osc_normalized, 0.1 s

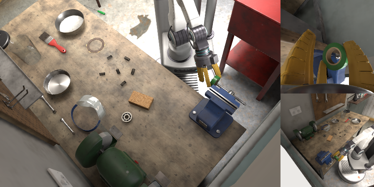R 379 125 30, 59 23 -77, -36 93 0, 69. Camera 958 -56 1129, -43 -13 -89, -1 99 -14

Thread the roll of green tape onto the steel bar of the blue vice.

[0.029, 0.036, -0.001, 0.016, 0.011, 0.000, -0.07]
